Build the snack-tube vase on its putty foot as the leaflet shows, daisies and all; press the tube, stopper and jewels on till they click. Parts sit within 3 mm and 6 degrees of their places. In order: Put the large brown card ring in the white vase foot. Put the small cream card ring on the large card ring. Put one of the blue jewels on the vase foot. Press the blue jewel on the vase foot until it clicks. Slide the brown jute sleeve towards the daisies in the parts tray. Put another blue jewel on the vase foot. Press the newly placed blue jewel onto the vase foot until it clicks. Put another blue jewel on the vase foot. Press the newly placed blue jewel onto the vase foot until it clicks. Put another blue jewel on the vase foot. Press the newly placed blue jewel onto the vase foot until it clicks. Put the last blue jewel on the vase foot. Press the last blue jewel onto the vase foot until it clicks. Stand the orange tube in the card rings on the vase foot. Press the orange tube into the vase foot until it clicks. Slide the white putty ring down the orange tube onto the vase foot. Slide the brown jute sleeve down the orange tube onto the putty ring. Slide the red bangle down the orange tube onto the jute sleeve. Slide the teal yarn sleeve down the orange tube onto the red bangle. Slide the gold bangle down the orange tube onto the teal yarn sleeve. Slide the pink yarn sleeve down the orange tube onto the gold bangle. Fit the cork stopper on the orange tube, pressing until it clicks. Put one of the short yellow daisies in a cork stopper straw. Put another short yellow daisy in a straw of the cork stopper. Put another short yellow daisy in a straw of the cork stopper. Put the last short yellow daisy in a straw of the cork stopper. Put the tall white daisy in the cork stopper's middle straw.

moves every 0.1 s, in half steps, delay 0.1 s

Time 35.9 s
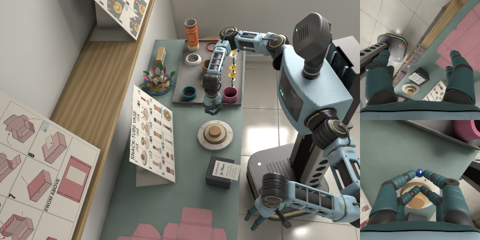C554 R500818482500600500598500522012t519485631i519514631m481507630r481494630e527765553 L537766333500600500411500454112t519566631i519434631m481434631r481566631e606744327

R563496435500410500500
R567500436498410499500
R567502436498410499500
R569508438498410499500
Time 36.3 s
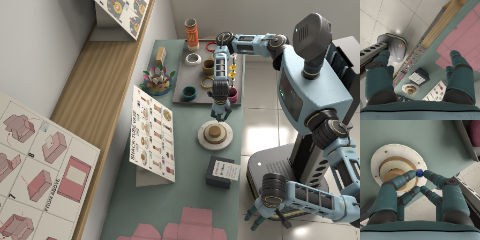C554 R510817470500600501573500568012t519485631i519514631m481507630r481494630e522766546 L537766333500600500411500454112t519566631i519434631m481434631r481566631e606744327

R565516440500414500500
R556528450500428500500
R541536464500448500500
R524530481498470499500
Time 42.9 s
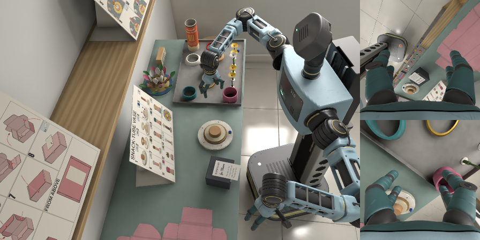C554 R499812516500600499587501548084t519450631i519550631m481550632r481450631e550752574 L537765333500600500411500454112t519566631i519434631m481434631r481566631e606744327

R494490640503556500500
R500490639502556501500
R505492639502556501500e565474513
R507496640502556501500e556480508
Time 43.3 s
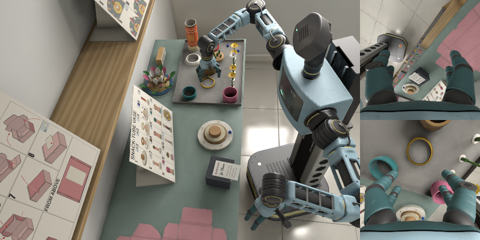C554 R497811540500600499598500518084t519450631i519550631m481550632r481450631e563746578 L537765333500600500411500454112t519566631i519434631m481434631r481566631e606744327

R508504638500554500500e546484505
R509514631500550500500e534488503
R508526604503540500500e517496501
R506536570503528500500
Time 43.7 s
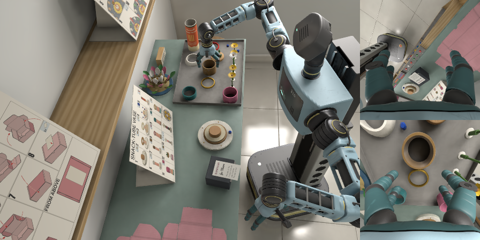C554 R498811563500600499599500486084t519450631i519550631m481550632r481450631e572743579 L537765333500600500411500454112t519566631i519434631m481434631r481566631e606744327

R504528538503516500500
R501516517
hold
hold
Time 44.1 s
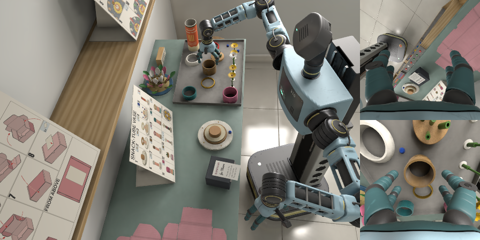C554 R498816572500600500596500473084t519450631i519550631m481550631r481450631e573743579 L537765333500600500411500454112t519566631i519434631m481434631r481566631e606744327

hold
R503524497
R501548496
R501558498
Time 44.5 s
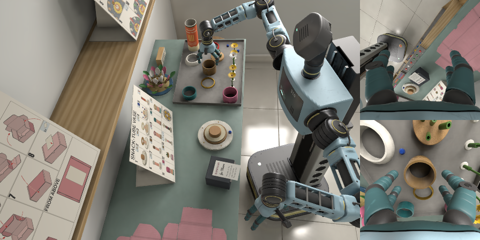C554 R498818572500600500596500473084t519450631i519550631m481550631r481450631e572743579 L537765333500600500411500454112t519566631i519434631m481434631r481566631e606744327

R501548498
R503530500
R503514500
hold
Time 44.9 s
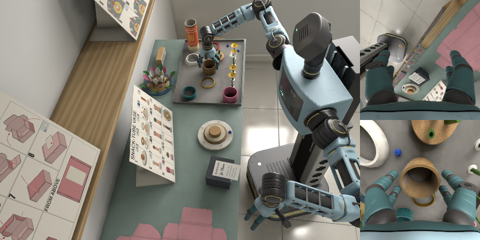C554 R498826572500600500596500473084t519450631i519550631m481550631r481450631e570744579 L537765333500600500411500454112t519566631i519434631m481434631r481566631e606744327

Rt500505500i500494500m500495500r500506500
Rt500501500i500498500m500499500r500503500
Rt500504500i500492500m500493500r500508500
Rt500504500i500495500m500496500
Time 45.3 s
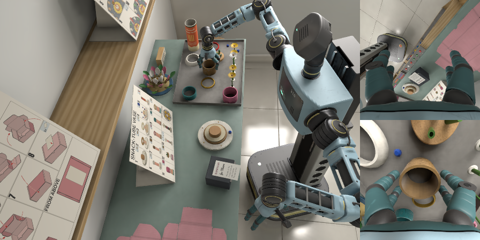C554 R498826572500600500596500473079t519452631i519547631m481548631r481453631e570744579 L537765333500600500411500454112t519566631i519434631m481434631r481566631e606744327

Ri500495500
Rt500504500i500495500m500496500r500505500
Rt500504500i500499500m500496500r500501500
Rt500504500i500501500
Rt500501500i500497500m500499500r500503500
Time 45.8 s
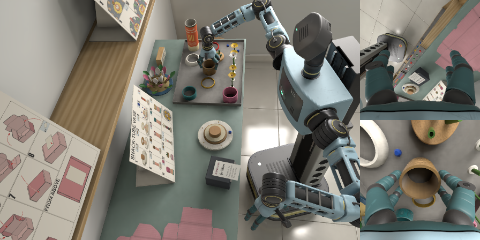C554 R498826572500600500596500473070t519457631i519543631m481543631r481457631e570744579 L537765333500600500411500454112t519566631i519434631m481434631r481566631e606744327

Rt500504500i500490500m500492500r500510500
Rt500508499i500483499m500486499r500516499
Rt500510499i500482499m500484499r500517499
hold
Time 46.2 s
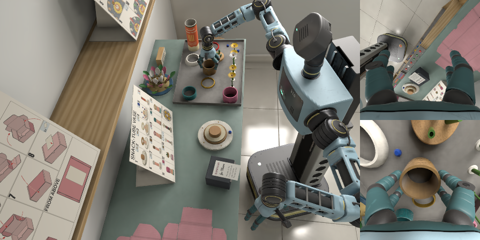C554 R498826572500600500596500473067t519459631i519542631m481542631r481459631e570744579 L537765333500600500411500454112t519566631i519434631m481434631r481566631e606744327

hold
R515488497
R531478495
R553478493
R565488492
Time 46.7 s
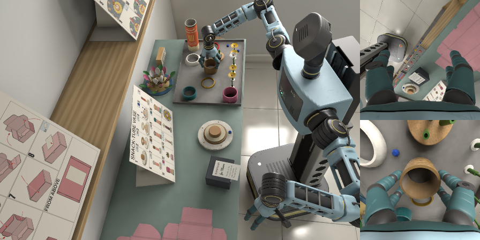C554 R501824572500600500596500473066t519459631i519542631m481541631r481459631e572743579 L537765333500600500411500454112t519566631i519434631m481434631r481566631e606744327

R556506493
R536518494
R518518497
hold
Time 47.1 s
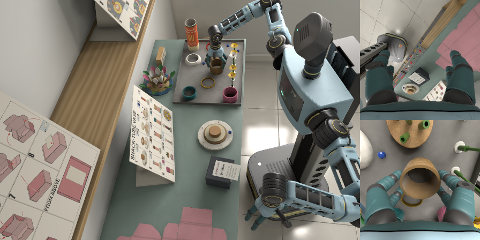C554 R509825570500600500596500473066t519459631i519542631m481541631r481459631e579739579 L538765333500600500411500454112t519566631i519434631m481434631r481566631e606744327

hold
hold
hold
Rt500504500i500492500m500493500r500508500
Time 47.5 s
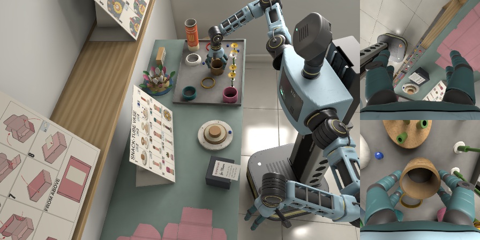C554 R510826570500600500596500473066t519459631i519542631m481541631r481459631e579739579 L537765333500600500411500454112t519566631i519434631m481434631r481566631e606744327

Rt500499500i500499500m500499500r500499500
Rt500498500i500502500m500502500r500498500
Rt500496500i500504500m500504500r500496500
Rt500492500i500509500m500509500r500492500
Rt500491500i500509500m500509500r500491500
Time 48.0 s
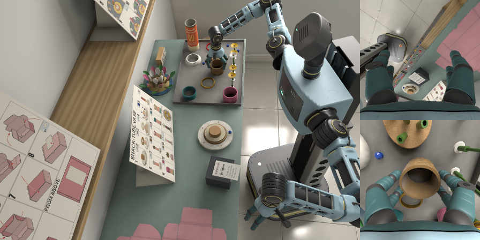C554 R510826570500600500596500473071t519456631i519544631m481543631r481457631e579739579 L537765333500600500411500454112t519566631i519434631m481434631r481566631e606744327

Rt500495500i500505500m500505500r500494500
Rr500498500
hold
hold
R503472500
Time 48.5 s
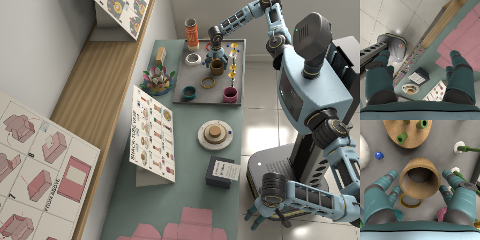C554 R510826570500600500596500473086t519449631i519551631m481550632r481449631e579739579 L537765333500600500411500454112t519566631i519434631m481434631r481566631e606744327

R502444501
R502430501500506500500e523492498
R500434503500514500500t500506500i500495500m500496500r500505500e517498499
R494454508500534500500t500512500i500489500m500490500r500511500e506500500
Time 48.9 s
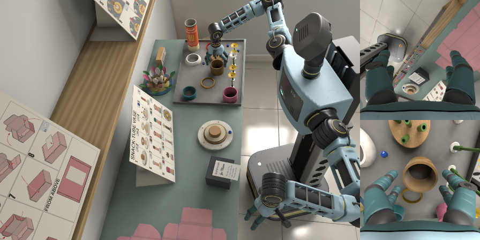C554 R510819571500600500596500473086t519449631i519551631m481550632r481449631e581738579 L537765333500600500411500454112t519566631i519434631m481434631r481566631e606744327

R488472511500554500500t500512500i500489500m500489500r500511500e494502500
R483488514498570499500t500512500i500489500m500490500r500511500e487508502
R480496514499580502500t500512500i500489500m500489500r500511500
R481502516499584502500t500512500i500488500m500489500r500512500
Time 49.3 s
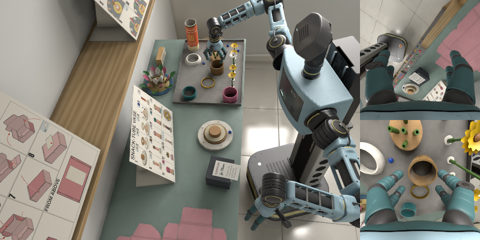C554 R507813572500600500583500444060t519464631i519539631m481540632r481461631e581739579 L537765333500600500411500454112t519566631i519434631m481434631r481566631e606744327

R481504516500584500500t500512500i500488500m500489500r500512500
R480504517500584500500t500510500i500488500m500488500r500512500
R479506516500584500500t500505500i500489500m500488500r500507500
R479508516500584500500t500504500i500494500m500494500r500506500
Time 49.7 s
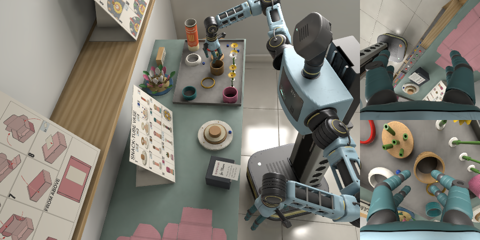C554 R504813575500600500551500414035t519476631i519528632m481529632r481473631e578740579 L537765333500600500411500454112t519566631i519434631m481434631r481566631e606744327

R480508517500584500500i500496499m500496499r500504499
R480508517500584500500t500509498i500488496m500488496r500514496
R481508516499584502500t500501500i500499500m500498500r500502500
R481510516499584502500
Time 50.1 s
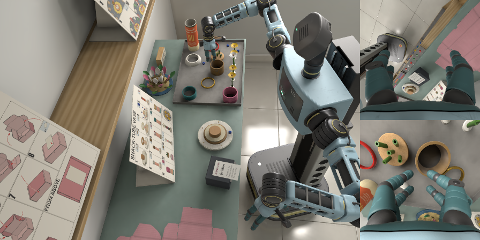C554 R500815578500600500505500400022t519481631i519519631m481520631r481480631e574741579 L537765333500600500411500454112t519566631i519434631m481434631r481566631e606744327

R481512516500586500500m500504501
R479514516500586500500e479520500
R479516516502584501500i500501500
R479522516502584501500
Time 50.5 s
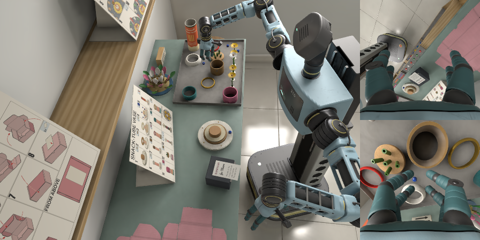C554 R497817580500600499456500410023t519481631i519520631m481520631r481480631e571743579 L537765333500600500411500454112t519566631i519434631m481434631r481566631e606744327

R481528516500582500500
R484536513500568500500
R489540509500552500500
R495530506502530501500
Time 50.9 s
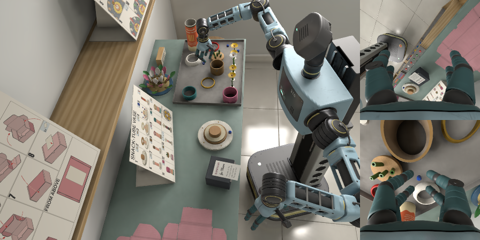C554 R493821583500600500420500439023t519481631i519520631m481520631r481480631e566745579 L537765333500600500411500454112t519566631i519434631m481434631r481566631e606744327

hold
R502504501
hold
hold
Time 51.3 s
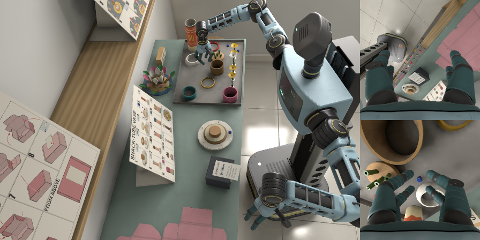C554 R492825584500600500413500450023t519481631i519520631m481520631r481480631e565746578 L537765333500600500411500454112t519566631i519434631m481434631r481566631e606744327

hold
R502526501
R502550501
R502558501
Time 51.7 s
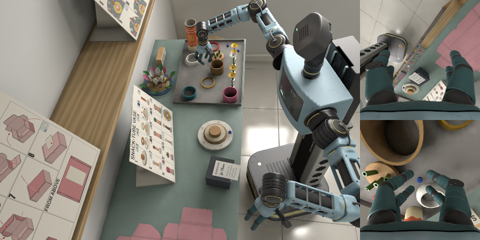C554 R492828584500600500413500450023t519481631i519520631m481520631r481480631e565747578 L537765333500600500411500454112t519566631i519434631m481434631r481566631e606744327

R503548500
R503530500
hold
hold
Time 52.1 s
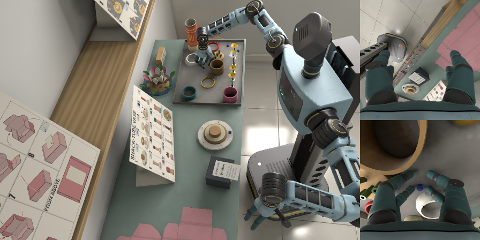C554 R492835584500600500413500450023t519481631i519520631m481520631r481480631e562749578 L537765333500600500411500454112t519566631i519434631m481434631r481566631e606744327

Rt500505500i500495500m500495500r500505500
hold
Ri500495500r500505500
R500502500499502502500t500505500i500495500m500495500r500505500
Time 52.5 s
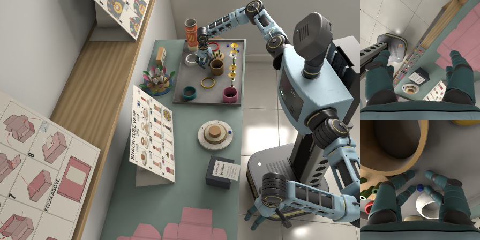C554 R492835584500600500413500450017t519484631i519517631m481517631r481484631e562749578 L538765333500600500411500454112t519566631i519434631m481434631r481566631e606744327

Rt500505500i500495500m500495500r500505500
Rt500505500i500495500r500506500
R501502498500500500500t500505500i500495500m500501500r500501500
Rt500505500i500495500r500501499
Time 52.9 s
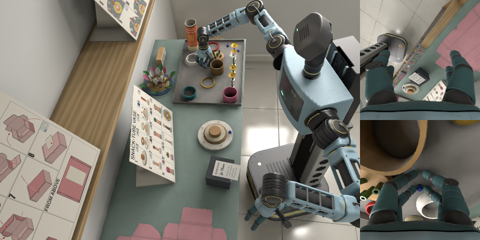C554 R492835584500600500413500451005t519490631i519511631m481514632r481485632e562749578 L538766333500600500411500454112t519566631i519434631m481434631r481566631e606744327

Rt500505500i500495500
Rt500504500i500495500
Rt500502498i500497498m500495498r500506498
Rt500503498i500495497m500492498r500508498
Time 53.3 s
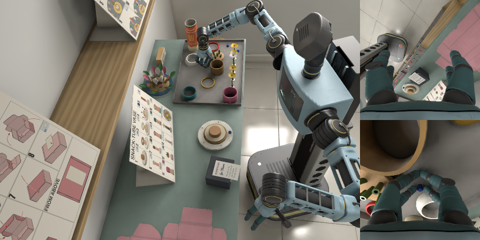C554 R492835584500600500413500451000t519493632i519507632m481516631r481485631e562749578 L537765333500600500411500454112t519566631i519434631m481434631r481566631e606744327

Rt500504498i500495497m500491498r500508498
hold
Rm500493498
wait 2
R502474501
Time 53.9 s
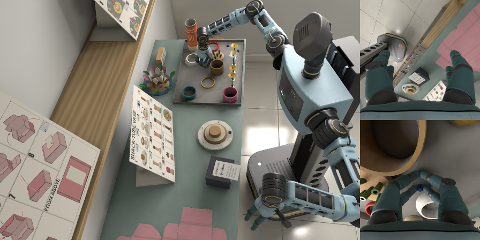C554 R492835584500600500413500451000t519494631i519507630m481514631r481486631e562749578 L537765333500600500411500454112t519566631i519434631m481434631r481566631e606744327

R502446501
R503418500t500502499i500496499m500494498r500507498
R504404495500496500500
R506412471500482500500
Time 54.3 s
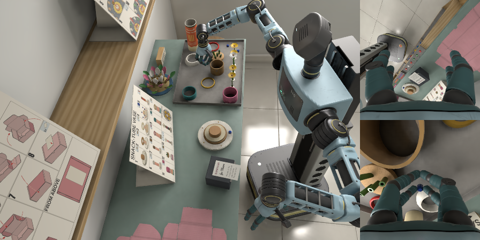C554 R492826584499600500413500451000t519494631i519507631m481514631r481486631e565746578 L537765333500600500411500454112t519566631i519434631m481434631r481566631e606744327

R508430444500466500500
R513452411500444500500i500496498
R516472385498428499500
R519484369498416499500
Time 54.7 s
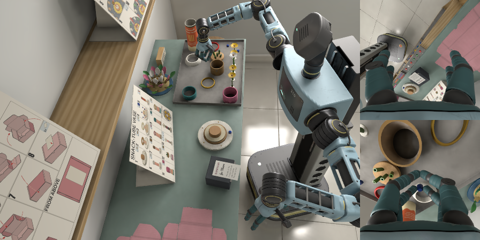C554 R493816576499600501422500437000t519494631i519507631m481514631r481486632e568744579 L537765333500600500411500454112t519566631i519434631m481434631r481566631e606744327

R522494361500412497500
R523500359500412500500
R521504358500412500500
R521504358498410499500
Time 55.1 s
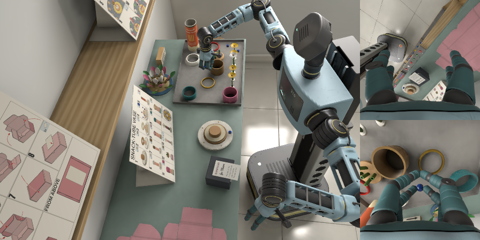C554 R496814554499600501461501408000t519494631i519507631m481514631r481486632e567744579 L537765333500600500411500454112t519566631i519434631m481434631r481566631e606744327

R521504358498410499500
R522504361498410499500
R522506361498412499500t500502499i500497499
R522506361500412500500
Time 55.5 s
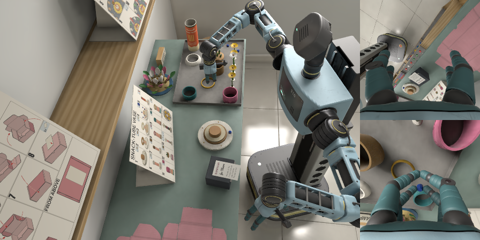C554 R499815530500600501511501401000t519494631i519507631m481514631r481486632e559748577 L537765333500600500411500454112t519566631i519434631m481434631r481566631e606744327

R522506361500412500500e412544459
R520506362499412502500i500497498
R520510362500414500500
R520516365500414500500
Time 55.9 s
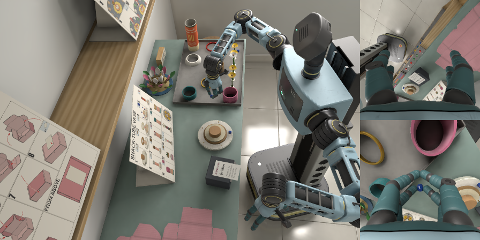C554 R502816507500600501559501419000t519494631i519507631m481514631r481486632e545756570 L537766333500600500411500454112t519566631i519434631m481434631r481566631e606744327

R521526371498418499500
R516536398497434500500
R511542428497454500500
R507534461499476502500
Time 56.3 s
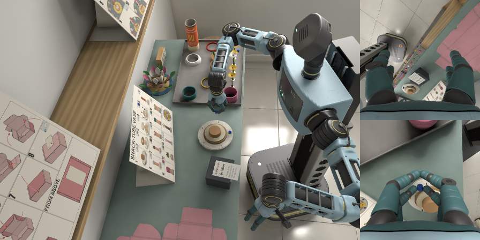C554 R506821484500600501591500458000t519494630i519507630m481514631r481486632e529765555 L537766333500600500411500454112t519566631i519434631m481434631r481566631e606744327

hold
R503506497
hold
hold
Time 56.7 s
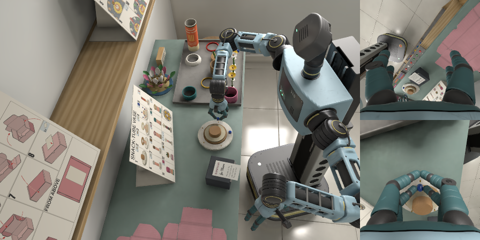C554 R506825480500600500594500465000t519494630i519507630m481514631r481486632e527767554 L537766333500600500411500454112t519566631i519434631m481434631r481566631e606744327

hold
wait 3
R502510504
R502522504
R502526504
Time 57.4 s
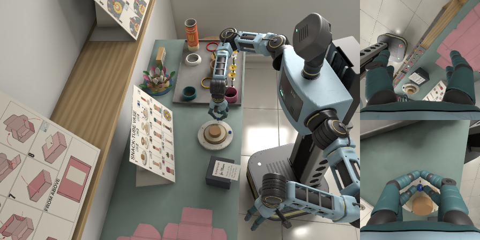C554 R506825481500600500594500465000t519494630i519507630m481514631r481486632e528767554 L537766333500600500411500454112t519566631i519434631m481434631r481566631e606744327

R503524503
R503522503
R502518501
R502512501
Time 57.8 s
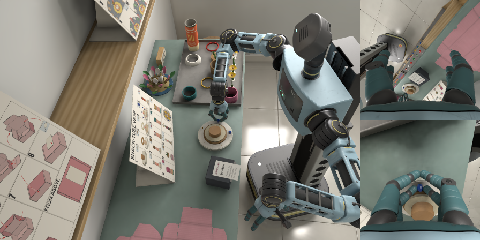C554 R506830481500600500594500465000t519494630i519507630m481514631r481486632e528768554 L537766333500600500411500454112t519566631i519434631m481434631r481566631e606744327

hold
hold
hold
hold
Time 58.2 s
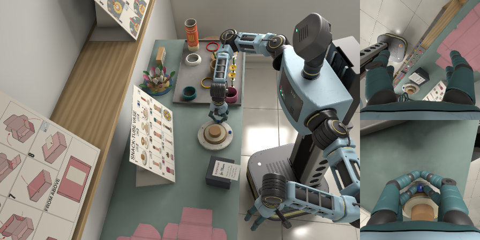C554 R506831481499600500594501465000t519494630i519507630m481514631r481486632e528769554 L537766333500600500411500454112t519566631i519434631m481434631r481566631e606744327

Rt500500499i500498499m500495498r500506498
Rt500495500i500503500m500498499r500502499
Rt500490501i500509501m500502500r500498500
Rt500489501i500511501m500503500r500496500
hold
